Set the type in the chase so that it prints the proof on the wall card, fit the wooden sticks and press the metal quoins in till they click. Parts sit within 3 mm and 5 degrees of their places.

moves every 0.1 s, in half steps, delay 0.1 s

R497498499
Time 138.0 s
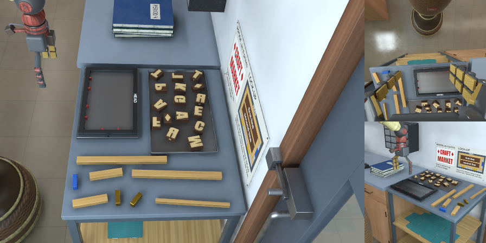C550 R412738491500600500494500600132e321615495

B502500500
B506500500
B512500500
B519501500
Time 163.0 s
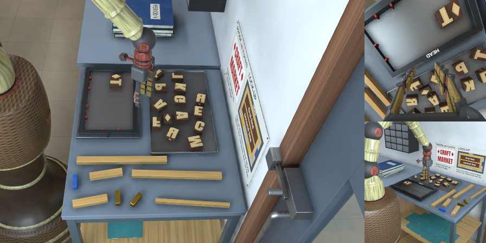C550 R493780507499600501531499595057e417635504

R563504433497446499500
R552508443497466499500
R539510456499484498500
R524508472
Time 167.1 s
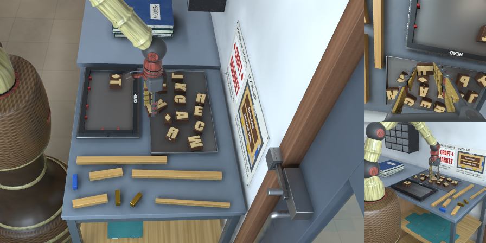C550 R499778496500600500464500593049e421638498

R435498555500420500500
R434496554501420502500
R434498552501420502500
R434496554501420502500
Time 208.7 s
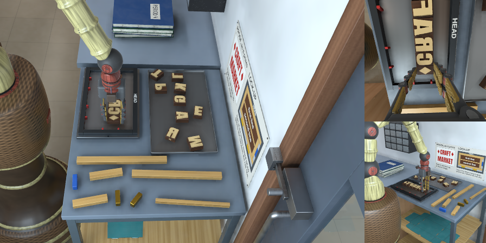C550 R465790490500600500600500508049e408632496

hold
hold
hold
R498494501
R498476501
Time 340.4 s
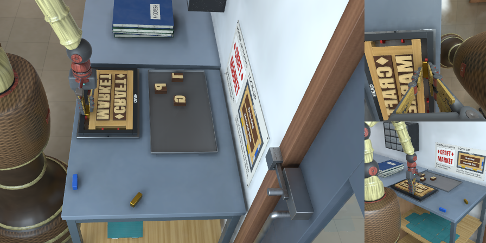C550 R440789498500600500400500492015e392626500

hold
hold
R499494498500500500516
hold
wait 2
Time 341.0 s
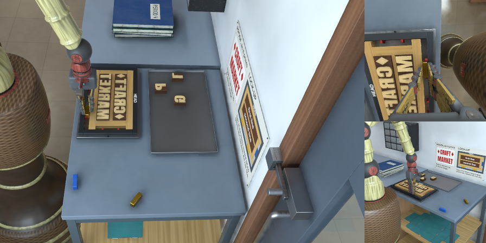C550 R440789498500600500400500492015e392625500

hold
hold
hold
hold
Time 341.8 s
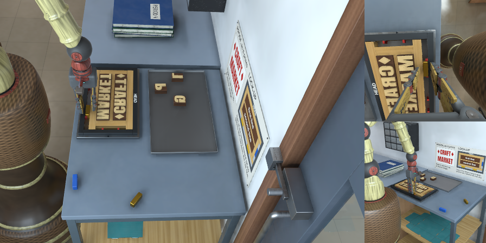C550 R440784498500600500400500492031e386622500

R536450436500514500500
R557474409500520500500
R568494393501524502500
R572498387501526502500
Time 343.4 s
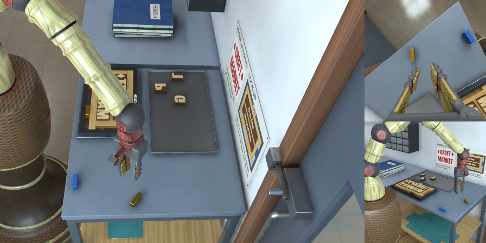C550 R489778419499600501414499550031e418643462

R521528465497502497500
R512520481
R505508492
R503502497
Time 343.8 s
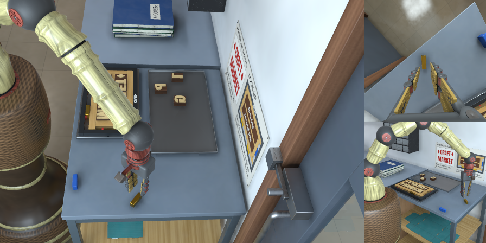C550 R495784411500600501415499552031e423651457

R499500498
hold
hold
R499496503
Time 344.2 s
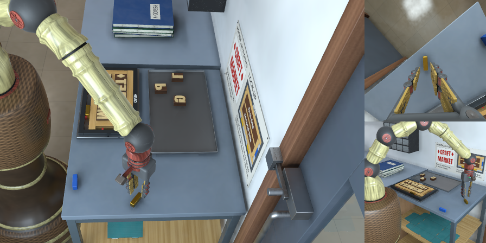C550 R495785410500600500415500552031e424651456

hold
hold
hold
R498496505
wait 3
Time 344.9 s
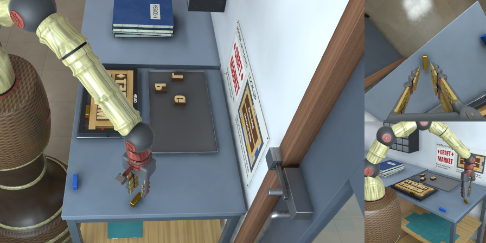C550 R495785411500600500415500552031e424651456

R491508493
R486522486
R487532488
R494528496
R496516501
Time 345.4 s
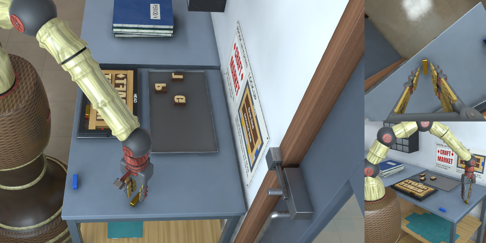C550 R493790408500600500415500552031e425655454

hold
hold
hold
hold
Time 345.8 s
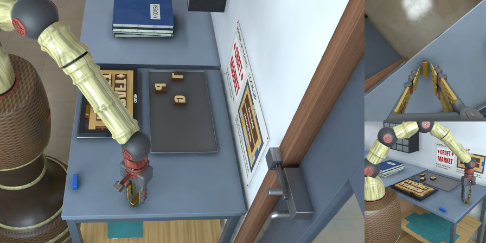C550 R493792408500600500415500552031e425655454

R499498503500500500476
hold
R499496503
hold
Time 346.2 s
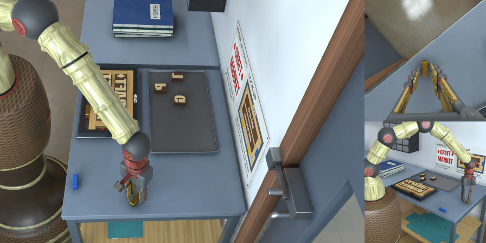C550 R493792408500600500415500552031e425655454

hold
hold
hold
hold
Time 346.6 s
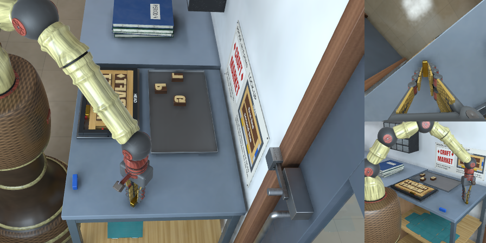C550 R493792408500600500415500552016e425655454

hold
hold
R498484501
R498464501
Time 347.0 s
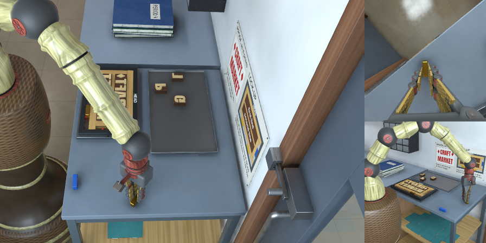C550 R493792408500600500415500552015e425655454

R495440508500498500500
R489422521500496500500
R478426546500494500500
R463446579501488502500
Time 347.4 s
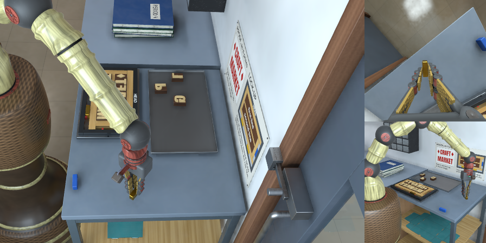C550 R492780411501600500414501551015e421649457

R453474604501484502500
R448488616500482500500
R445496620501482502500
R445496620503482501500
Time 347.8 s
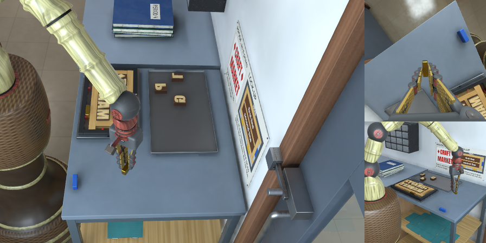C550 R483775432501600499409501541015e413637469

R445496620503482501500
R445498620503482501500
R445498620501482502500
R445498620503482501500
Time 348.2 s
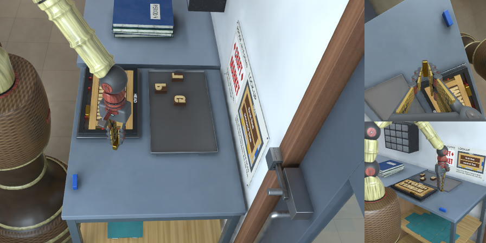C550 R472775456500600499404501529015e404630481

R445498620502482499500
R445498620503482501500
R445498620503482501500
R447496619503482501500
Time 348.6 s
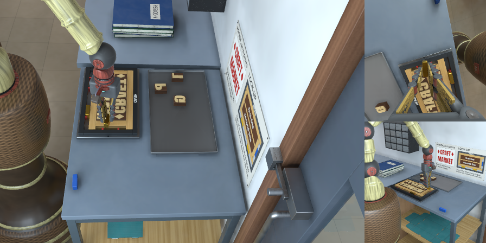C550 R461775481500600499401500517015e396625493

R447496619503482501500
R447498619503482501500
R447498617504482501500
R447498617504482501500
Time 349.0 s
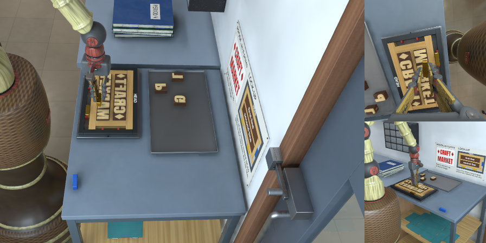C550 R450775505500600498400500504015e388622502

R450500609504484501500
R455506599503488501500
R462514584504492501500
R470518564
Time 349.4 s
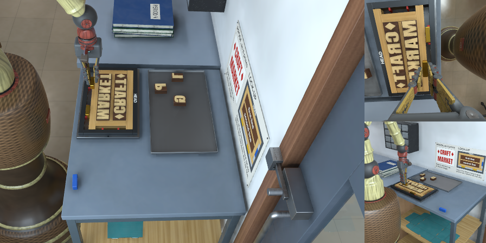C550 R439777529501600498400501493015e382621511

R480516544503498501500
R488510526
R495504515
R496500506
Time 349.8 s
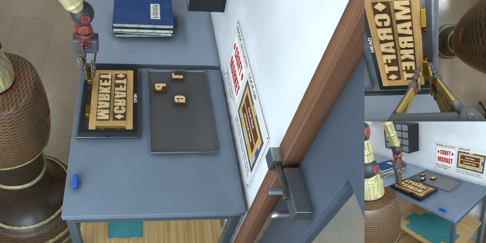C550 R436780536500600499400500492015e383622514

R497498503
hold
hold
hold
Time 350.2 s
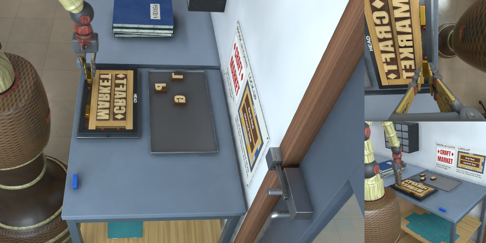C550 R436780537500600499400500492015e384622514

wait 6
R498498494
hold
hold
R499496496
hold
R497498499
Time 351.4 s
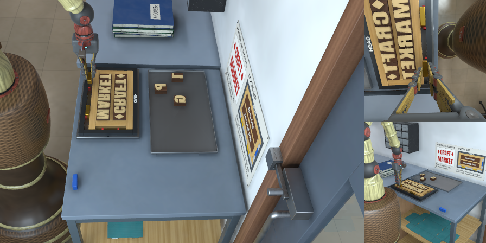C550 R436780536500600499400500492015e384622514

R498510501
R498524501
R500524500
R504516501
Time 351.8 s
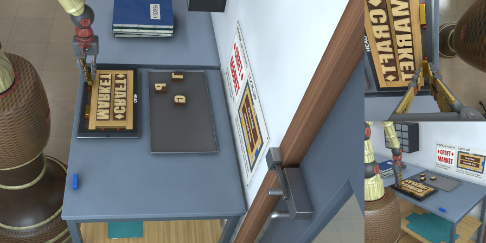C550 R436784537500600499400500492015e387624516

R504508499502500499500
R499510498
R497512497
R497516497
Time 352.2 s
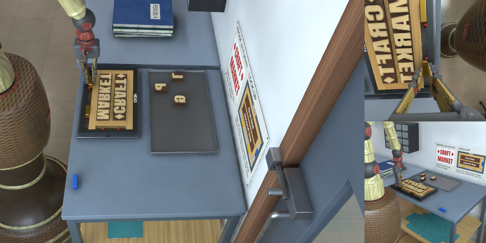C550 R437787537500600500400500492015e389625516

R497518497
R499518498
R499518496
hold
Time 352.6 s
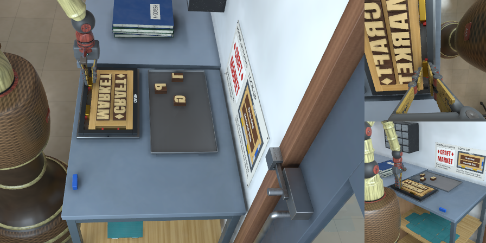C550 R436789537500600500400500492015e392627517

hold
R499510496
R499504496
R499498496
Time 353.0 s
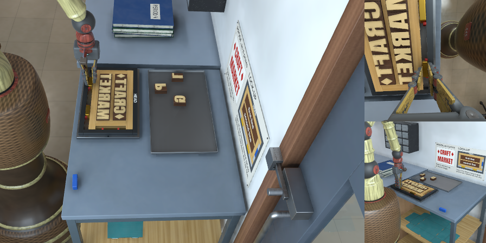C550 R436789537500600500400500492015e391627517

R499496496
R499492496
hold
hold
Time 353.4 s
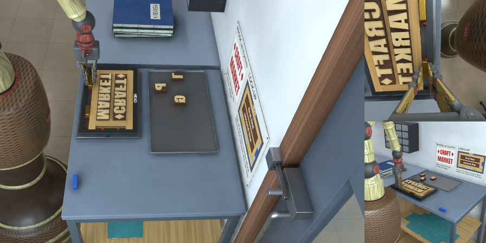C550 R436789537500600500400500492015e391626517

R499492496499500498516
hold
hold
hold
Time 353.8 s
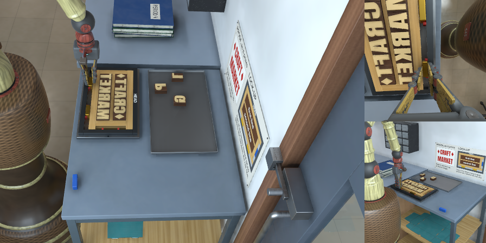C550 R436789537500600500400500492015e391626517

hold
hold
hold
hold
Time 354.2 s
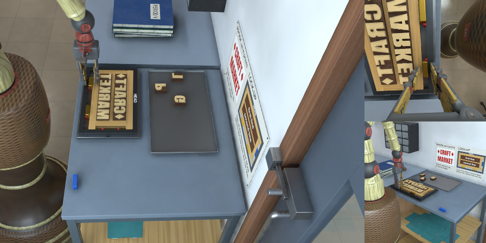C550 R436788537500600500400500492031e390626517

R499484498
R499462498
R500444481
R497440450500498500500
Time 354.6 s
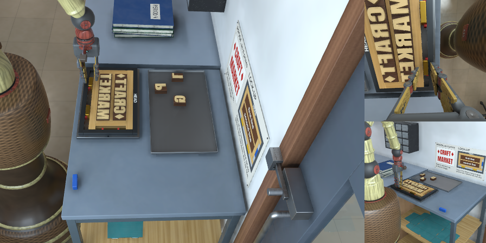C550 R437783537501600500400501492031e388624516

R498452413
R503476384501498502500
R505494366499498503500
R505500360
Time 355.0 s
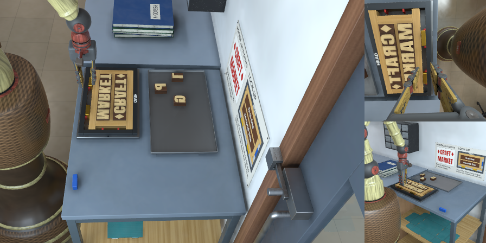C550 R437776518500600501400500490031e379620507

R501498361496498499500
R499498362
R501498361496496499500
R502498359
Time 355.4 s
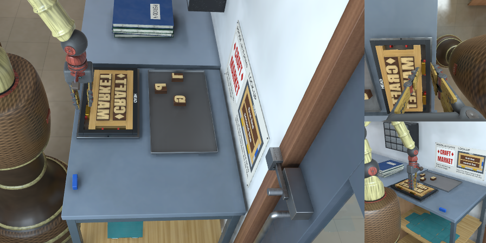C550 R438776490500600502401500489031e379620499

R502498359
R501500361496498501500
R503500361
R503498361496496499500
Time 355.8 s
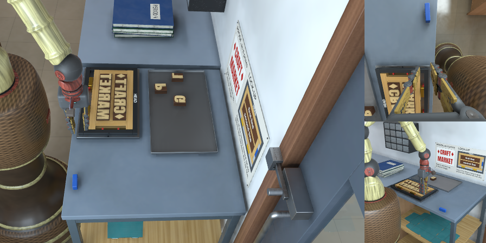C550 R439776461500600502401500487031e383621489

R503504367
R503514378
R502526399
R500532423496500501500
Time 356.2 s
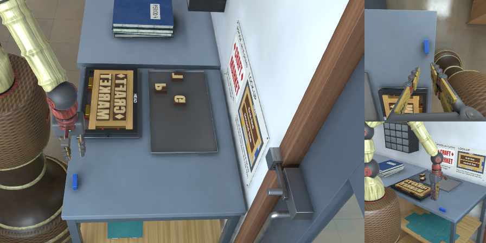C550 R440778435501600502401501486031e388625476

R499532449
R498522471
R499512485
R499504492
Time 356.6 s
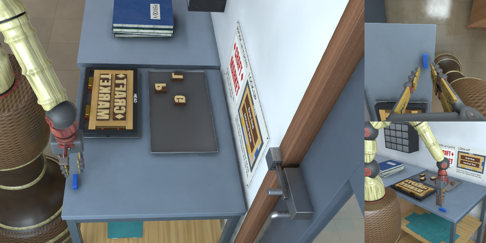C550 R440784425500600501401500485031e393630467

hold
hold
R498498501
hold
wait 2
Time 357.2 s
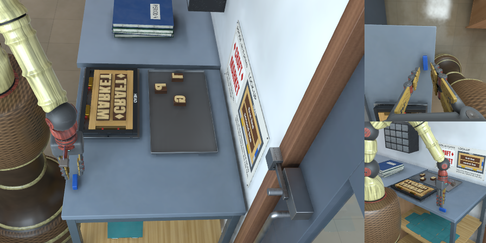C550 R441785424500600500401500485031e393631466

hold
R498496505
hold
R498496505
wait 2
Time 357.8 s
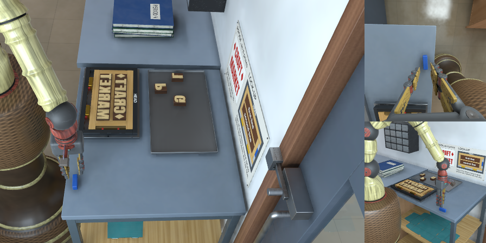C550 R440785425500600500401500485031e393631467

R500510489500498500500
R503522478
R501532480
R499530492
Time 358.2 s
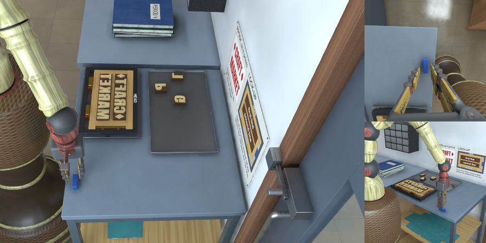C550 R441788422500600500401500485031e395633464

R497516503
hold
R497496503
hold
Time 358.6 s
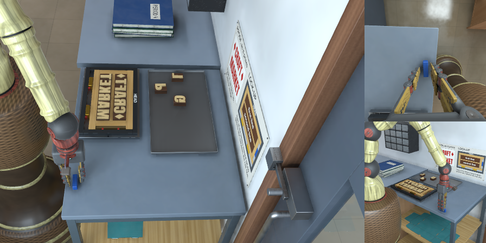C550 R441791422500600500401500485031e397635462

hold
hold
R499496503500500500476
hold
hold
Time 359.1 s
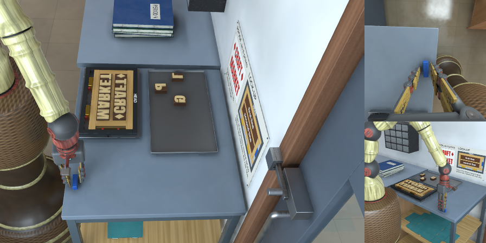C550 R441791422500600500401500485031e397635462

hold
hold
hold
hold
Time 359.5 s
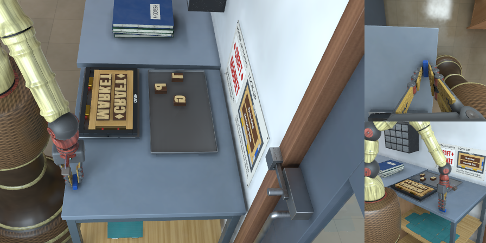C550 R441791422500600500401500485016e397635462

hold
hold
hold
R496486501
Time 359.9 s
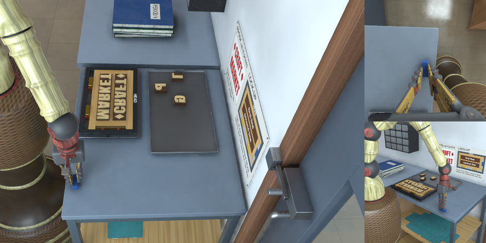C550 R441791422500600500401500485015e397635462

R496464501
R502440512499510498500
R511424530500526500500
R519434553500548500500
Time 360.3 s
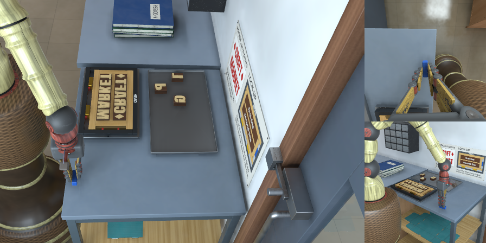C550 R442784423501600500401501489015e394632465

R526462571500568500500
R531488580500580500500
R532496584502582499500
R532498584502582499500
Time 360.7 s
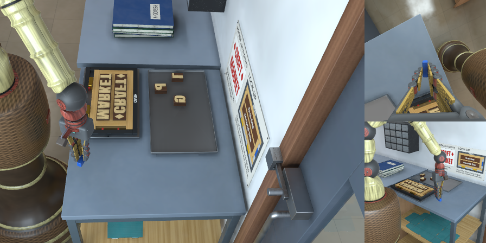C550 R447777437500600499407500537015e392626475

R531498587502584499500
R531496587502584499500
R533496586501584497500
R533498586501580497500
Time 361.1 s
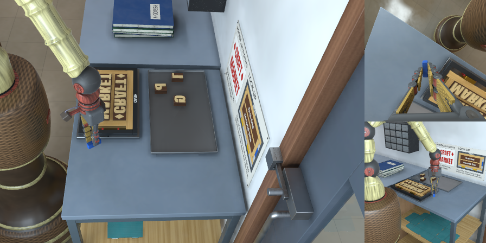C550 R455777457499600499450501587015e394626484

R534502590501574497500
R532506584504558499500
R526510573504536499500
R520510555504518499500
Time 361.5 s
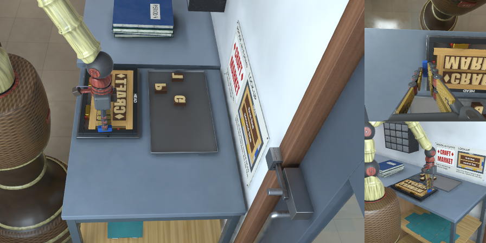C550 R462778474500600499489501599015e398626490

R512506534502506499500
R506504517
R502502510
hold
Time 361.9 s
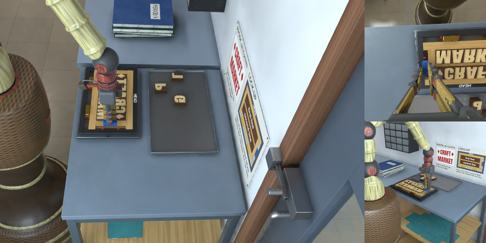C550 R464780479500600500492500600015e400627492

hold
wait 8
R499496498
hold
hold
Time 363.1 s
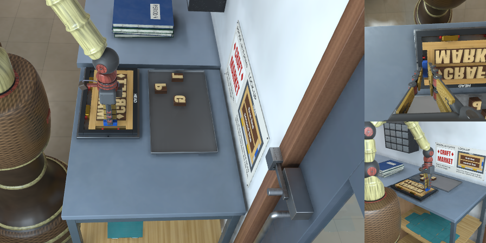C550 R464780479500600500492500600015e400627492

hold
R497514497
R496526495
R497526499
R499512504
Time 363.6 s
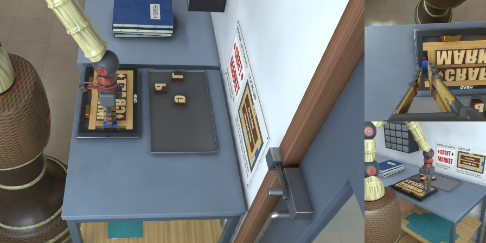C550 R464783479499600500492500600015e403629491

R496508506
R497510503
R497514499
R499516498
